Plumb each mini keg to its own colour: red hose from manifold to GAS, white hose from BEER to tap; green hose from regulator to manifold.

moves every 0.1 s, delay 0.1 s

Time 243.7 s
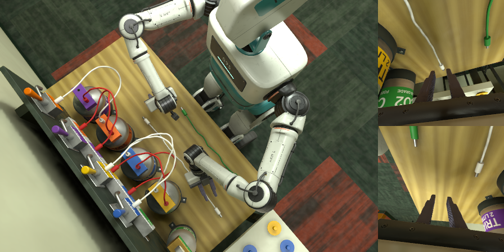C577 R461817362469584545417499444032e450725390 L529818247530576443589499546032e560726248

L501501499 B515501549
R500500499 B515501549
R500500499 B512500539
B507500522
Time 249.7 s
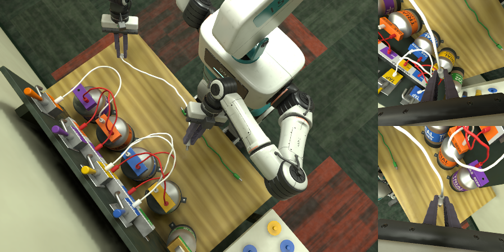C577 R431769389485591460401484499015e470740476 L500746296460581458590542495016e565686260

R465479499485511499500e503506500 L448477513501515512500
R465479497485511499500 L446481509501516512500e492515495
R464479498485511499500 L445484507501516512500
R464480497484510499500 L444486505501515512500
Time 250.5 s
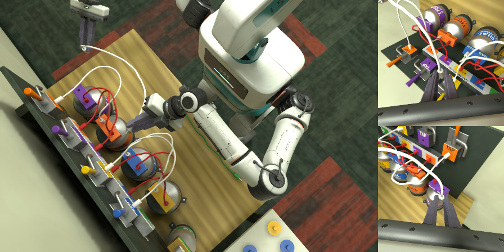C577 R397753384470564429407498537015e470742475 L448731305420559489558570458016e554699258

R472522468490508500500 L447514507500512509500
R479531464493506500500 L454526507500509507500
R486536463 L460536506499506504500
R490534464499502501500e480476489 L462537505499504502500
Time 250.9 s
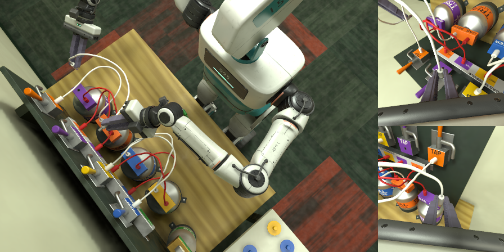C577 R388763371464557426411503545015e466739473 L429739308414551500545575451016e547708260

R493531467499501502500e478476486 L465533504
R497522474499499502500 L474524502499501500500
R500512482500497503500 L483515501
R501505491 L492507500500500499500
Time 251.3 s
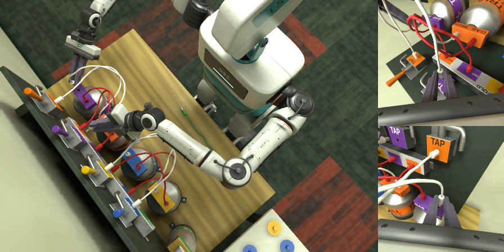C577 R385774357463554425410500544015e457729466 L415751309414551502542574448016e536717267

hold
hold
hold
hold
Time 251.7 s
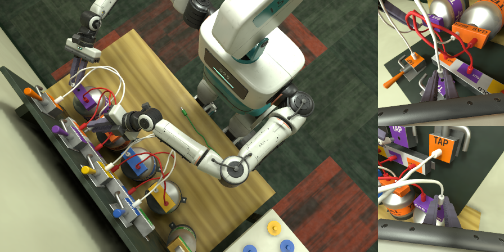C577 R385775357463554425410500544015e456729466 L414752309414551502543574449016e536717267

hold
R500507500 L494500496
R500512501499500500500 L489500492
R500512501 L490500493
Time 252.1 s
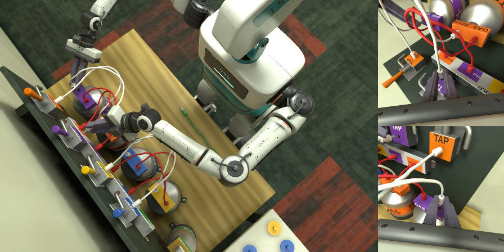C577 R385778357463554424410500544015e456729466 L412752307414551502543574449016e535717268

R500509501 L493500494
R501510500501500499500 L493499493
R501514501 L491500489500499501500
R502522502502500498500 L487500482499497501500
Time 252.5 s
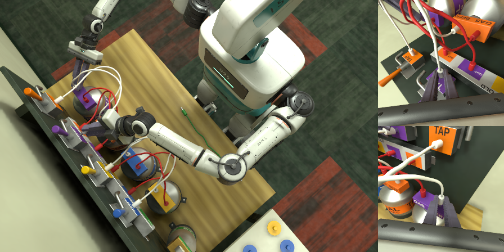C577 R385781357463554424410500544015e456729466 L409752305414551503543574449016e534717269

R504529503503500497500 L483500476499495501500
R504532504505500496500 L483500473499495501500
R505534504506500494500 L482499470498493502500
R505535504508499492500 L481499469497492503500
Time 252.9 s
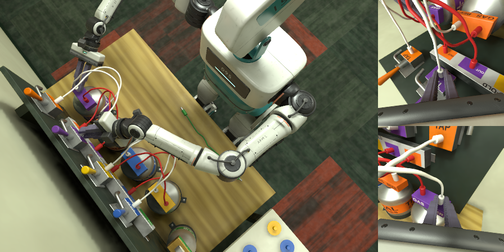C577 R385783357461552424411499545015e455728465 L407752303415552503543574449016e533718271

R505535504510499492500 L481499469496491504500
R505535504511498492500 L481500469496490505500
R505534503510498492500 L481500471496490505500
R503524502507499494500 L487500480497495503500
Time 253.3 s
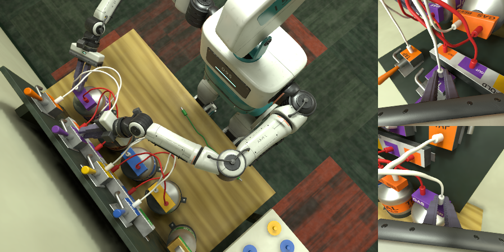C577 R385783357462554425411500545015e454728464 L407752303414550500544575450016e532718271

R502513501504499496500 L494500490498499501500
R501504501501499498500 L499500497500502500500
R500497500499499500500 L502500502501503499500
R500495499499500501500 L502500503
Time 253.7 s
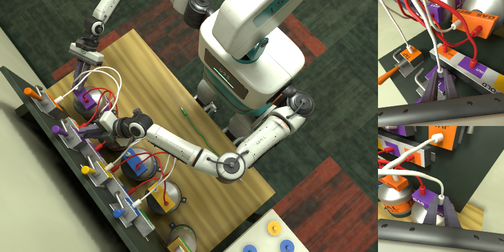C577 R385783357463554424410501544015e455729465 L407752303414551502543575449015e533718269

R500495499499500501500 L502500503500501499500
hold
hold
R500495499499500501517 L502500504500501499517
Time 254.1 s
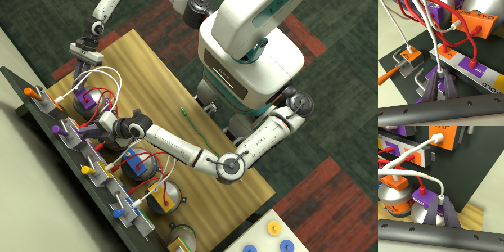C577 R385783357463554425410500544015e455728465 L407752303414551502543574449015e533718270

hold
hold
hold
L502500502
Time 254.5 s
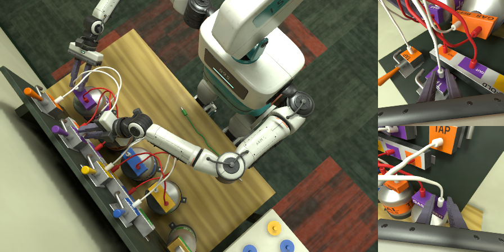C577 R385782357462553424410500544032e455728465 L408752304414552503543574448032e533717270

hold
R500502501 L501500500
R500501506501500498500 L505495501500501500500
R498499513504501497500 L511489502
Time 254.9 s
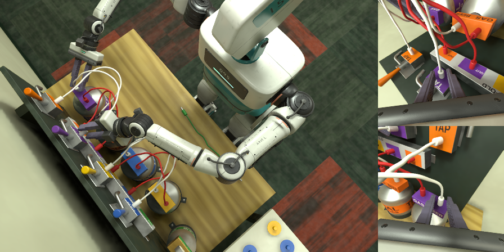C577 R385782358463554424410501544032e456729466 L409751304415552503543574448032e534717269

R494490521509500498500 L521480503500500500500e514484489
R489481528513500498500 L530471504500498499500
R485471530515499500500 L535465504499493499500
R482466529517497502500 L537464504499488498500
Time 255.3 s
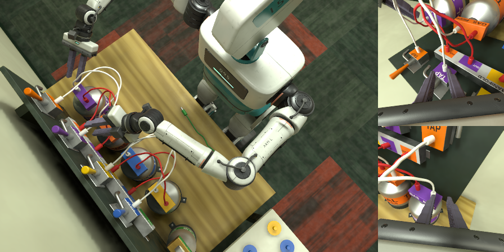C577 R380774369464567435410495544032e457728467 L421739306415552499545573450032e541708265

R486467525517496502500 L542470502500484495500
R493472521517494502500 L549478498502483492500
R506482518516491501500 L554487494503485489500
R518493515514489500500 L556494492504486488500
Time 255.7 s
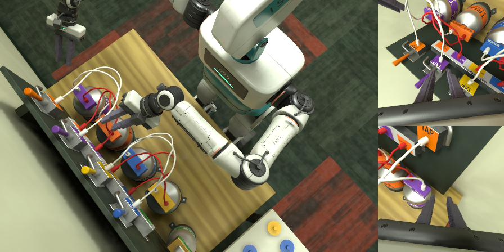C577 R378762379468580450407483532032e453724463 L442729305423561482563569464032e547695265

R529504512513488499500 L557498490505486487500
R537512509512487497500 L557501490505487486500
R543518507510486495500 L558504490505488486500
R547522506509485495500 L558507489506488486500e522490493
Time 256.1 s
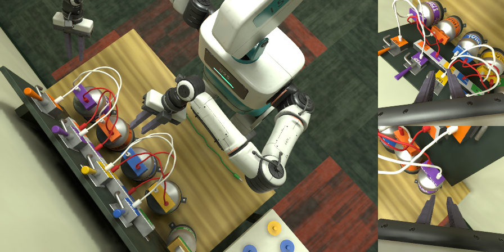C577 R393766383480589460402482509032e455726465 L467729301440575473580557482032e556689263

R549524506509485495500 L557510489506488487500
R549524505509486494500 L557514489505487487500
R549524505509486494500 L554521488505487488500
R549524504509486495500 L551526488504487489500
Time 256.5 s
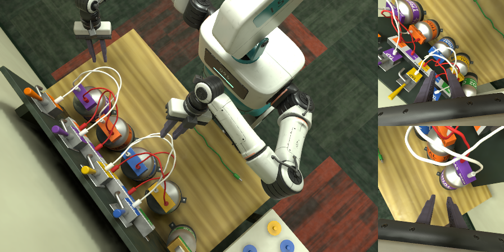C577 R415777386494595470402490486032e458728468 L491735296459586471590543502032e565688258

R548525502509487495500 L548532488504487489500
R547525500509488496500 L544536488503487490500
R545526496509489497500 L539540488502487492500e513511490
R544526493509491499500 L536543489501488493500e512513490
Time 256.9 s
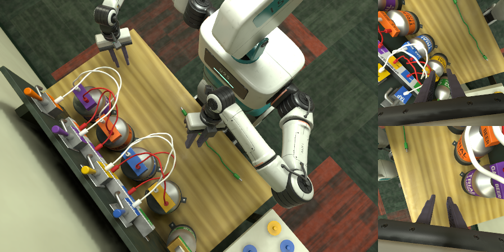C577 R433787386503598481405497469032e459729469 L508748292475592469593532519032e571692254

R543526490510492500500 L534544489501488494500e510517490
R541526487510493501500 L532544489501488494500e508519490
R538526483509495502500 L532544489501488494500e509519490
R537527481509496503500e464484447 L532544489501489495500
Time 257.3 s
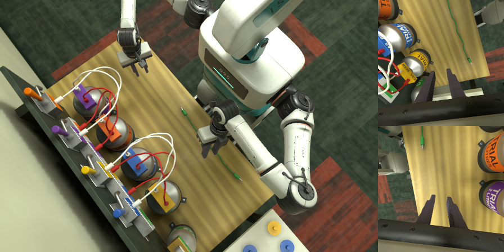C577 R454800380502600499410501457032e447724456 L525770286491594467589522539032e577701249

R536527478509496504500e463486432 L532544489501489495500
R534526477508497505500e469491419 L532544489501489494500
R533526477508498505500 L532544489501489494500
R533525476509498505500 L532543490501488495500
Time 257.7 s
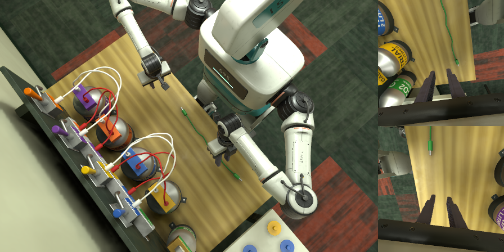C577 R469812371494599513412501453032e433720421 L539790281505594468583514554032e582712245

R534525475509497505500 L532544490501488495500
R535525475508497505500 L530545489501489495500
R534524474508497505500 L528546489501490495500
R533522473508497505500 L525546489502491495500
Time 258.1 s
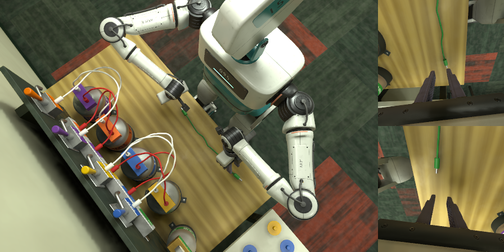C577 R482822361486596525413501450032e435726391 L551807277516594470574508566032e588722243

R532518472508496505500 L519544488503492496500e515517500
R528513474507496505500 L512541488503494498500e510513501
R519507480505497503500 L505531492503497499500
R511503487503498502500 L501519495
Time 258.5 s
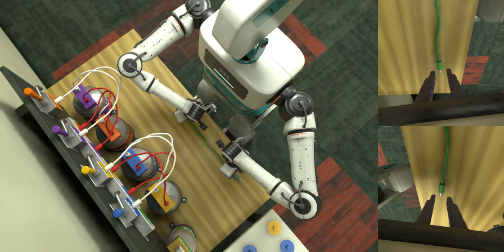C577 R496829349477590536416500445032e452738360 L559827272524594477567501574032e595732244

R505502493 L499508497501500500500
L499502499
hold
hold
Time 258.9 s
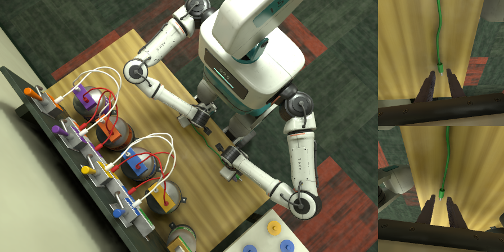C577 R497829347476590537417500445032e454738357 L559830271524594478567500574032e595733244

hold
R499507500 L500507500
R499514500 L500514500
R500517500 L500517500
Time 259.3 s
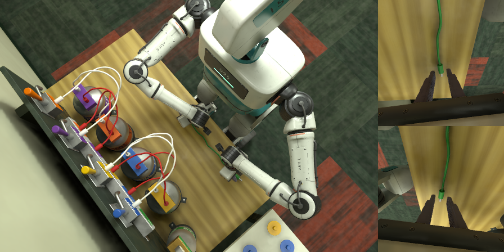C577 R497831347476590537417500445032e454739357 L559832271524594478567500574032e595733244

R500516499 L500516501
R500510499 L500510501
hold
hold
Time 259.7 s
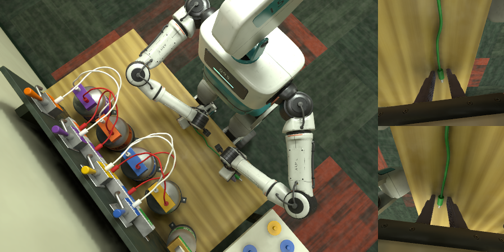C577 R497837347476590537417500445032e456743357 L559837271524594478567500574032e593737244

R500499501500500500468 L500500500500500500468
hold
R500500500
hold
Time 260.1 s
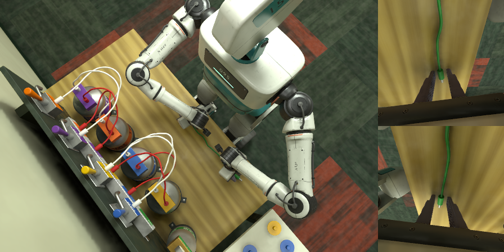C577 R497837347476590537417500445016e455743357 L559837271524594478567500574032e592737244

hold
hold
hold
hold
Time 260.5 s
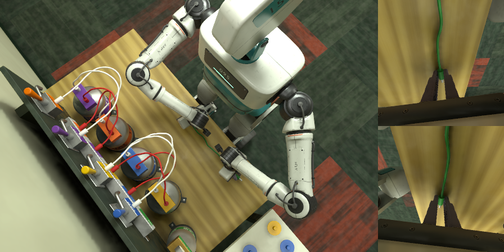C577 R497837347476590537417500445015e455743357 L559837271524594478567500574016e592737244

R504494500498498499500 L497497496502500499500
R508485499497497498500 L494493491503501498500
R511472495496495498500 L488486484506503497500
R513461491495491497500 L484480479508505496500
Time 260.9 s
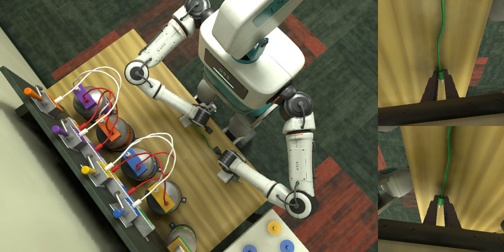C577 R500830346476592532419499441015e455739357 L556834267527595482569494573016e593734244

R511454485496487496500 L482474479508509496500
R508451481497485496500 L482471481507513497500
R504451477498484497500 L485471485506515499500
R501451474498483497500 L488473490504516500500
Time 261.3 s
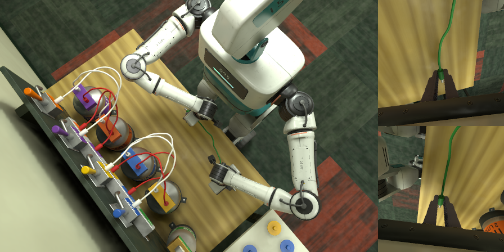C577 R503809338475595521434499424015e455726356 L548822259528595488580484558016e594727243

R500451472499482497500 L490475493503517501500e503486501
R498452472499482498500 L492477495502517501500e504487501
R497453471499482498500 L493478496502516502500e508488501
R497453470499482498500e505465503 L492478497502516502500
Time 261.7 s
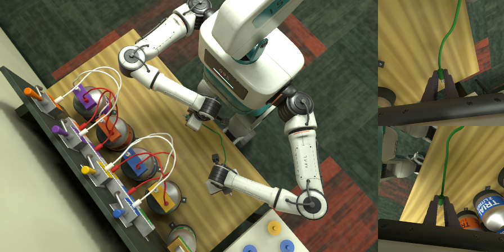C577 R503790327475596513455500411015e455717356 L545812257523596486591484538016e596723244

R498453471499482497500e508462504 L492478497503517502500
R498453471498482497500e508468505 L492478497503517502500
R497453470498482498500e510468506 L492478497502516502500
R496454469498482500500e512471504 L492478497502516502500
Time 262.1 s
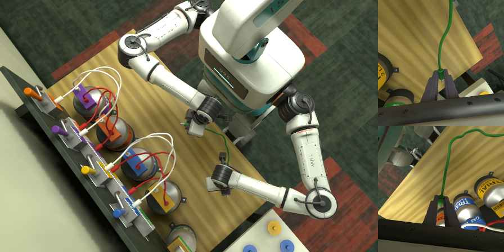C577 R502769315477597504481500402015e458702358 L541803255516597484598486513016e600718244

R494456466496483501500e513477501 L492477497502516503500
R491459462495483503500e515475503 L492478495501516503500
R488462459493484505500e517477502 L492478493500517503500
R486464457492485507500 L492479490499517503500
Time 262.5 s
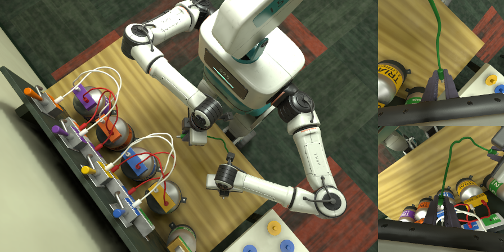C577 R499750299474596493507494400015e464690359 L538793253508598483599490488016e604715245

R483468455491486509500 L491479487498516504500
R481473454489487511500 L490480484496515504500
R480478453488488512500 L490481480494515505500
R479483453488489511500 L490482478493514506500
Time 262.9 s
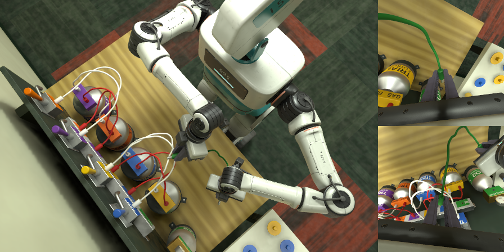C577 R491735276463588471531482407015e472685357 L533782246495597477592495462016e610714247

R479490450487489509500 L491483475493513506500
R480498447487488508500 L490483473492513506500
R482511448490488504500 L489485472490513507500
R484524452492488500500 L489485471490512507500
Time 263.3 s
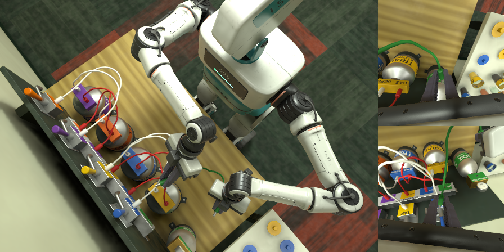C577 R482734254461578451548472417015e472690353 L529775234481593468583498444016e617715249

R488536459494489496500 L487485469491512507500
R491544465497490493500 L483485467492513506500
R493549471499491491500 L476489467497513503500e492494498
R494552477499492491500 L471493469502512499500
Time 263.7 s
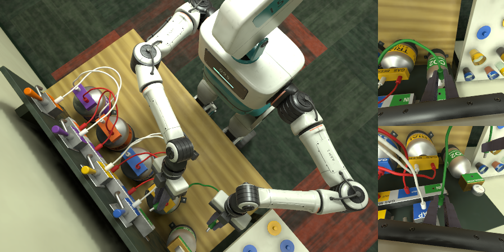C577 R477751238476578442557463427015e469704348 L521769220467587464571498429016e618715249

R492551488500493492500 L472499478506508495500
R491546499502495493500 L477504488508504492500
R493533507503498495500 L484503495506502494500
R496520509 L490502498503501496500
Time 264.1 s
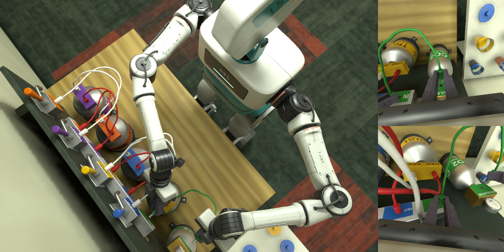C577 R474770236489581442559459430015e464716348 L511769213473593476564500423016e603711246

R499509506501500499500 L496501500502500499500
R500504502
hold
hold
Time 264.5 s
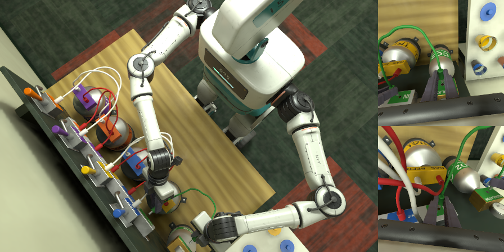C577 R474772237489582443558459430015e463717349 L510770213473594478564500423016e601711246

R496501498 L497500498
R492502495 L494500496
R491502494 L493500496
R492501494500500501500 L493500495
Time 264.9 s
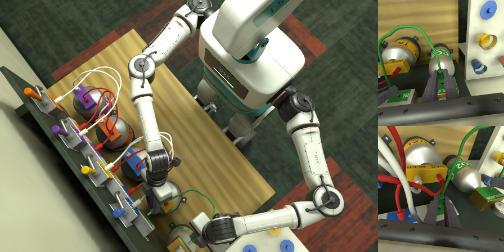C577 R471773236489582443558459430015e464718348 L508770212473594478564500423016e599711245

R490500493500501501500 L493499495
R486499493500501501500 L492499493499500501500
R482499492 L488498489498499502500
R477499490500501501500 L484496486
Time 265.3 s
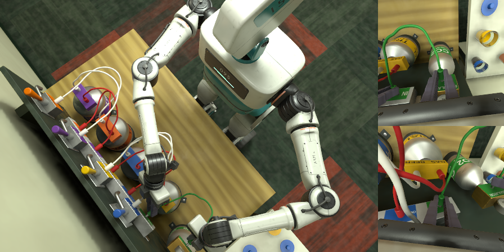C577 R469773233488582443558459429015e467719346 L505770210473594478564500423016e595711245

R476499491499502501500 L485494486498499503500
R473499491498502502500 L485494486496500505500
R475500492498502503500 L486494487495499506500
R475500493498503505500 L485494487494499507500
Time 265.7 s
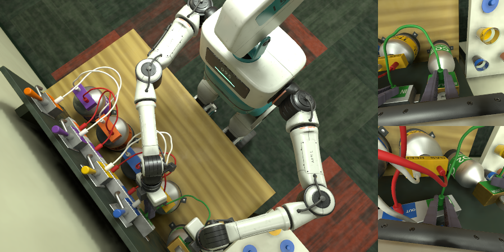C577 R468773232488581443557458429015e468720345 L504770209474594479564501423016e592711245

R475500492497504506500 L485495487493499508500
R476501493497504505500 L485495488493499508500
R482501495498502502500 L490497491496499505500
R489500497500500500500 L495498496499500501500
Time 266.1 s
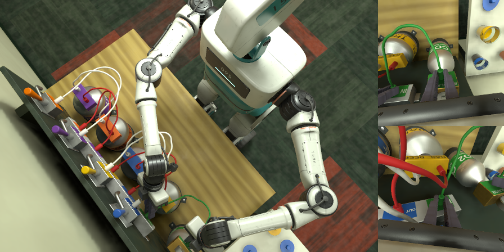C577 R468773232486580442557459429015e467719346 L504770209471593476564500423016e594711245

R495500500501498499500 L498499499501500499500
R501500501502497498500 L501500501502500498500
R502500502 L501501501501500498500
R501500502502498498500
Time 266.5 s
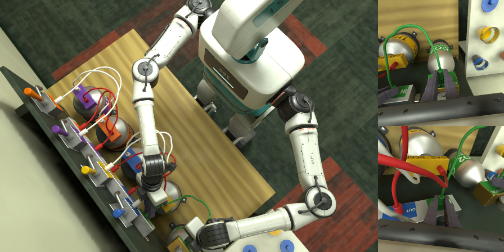C577 R468773232487581442558459430015e466719346 L504770209474594478564500423016e594711245

hold
R502500501 L501501501
R502500502
R502501502502498499517 L501501502501500499517
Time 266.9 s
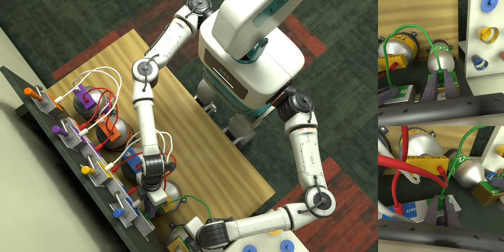C577 R468773232488581442558458430015e467719346 L504770209474594478564500423016e594711245

hold
hold
hold
hold
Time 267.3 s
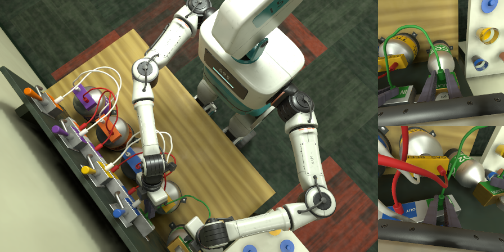C577 R469773232488581442559459430030e467719346 L505770209474594478564500424033e594711245

hold
R497500502 L499499500
R497495503502501499500 L501495500
R497488505503502500500 L502489501501500499500
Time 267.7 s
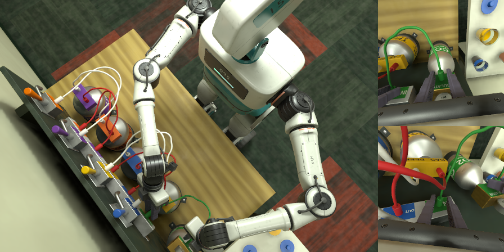C577 R469772233489583445558461429032e468718345 L505769209475594478564500423033e594711245

R501477511505501501500 L504480503501501498500
R505466517506499503500 L506472505501502497500e498486503
R510458522506496506500 L511466509501502496500e500484504
R515457525506494507500 L517463512501501496500e505484505
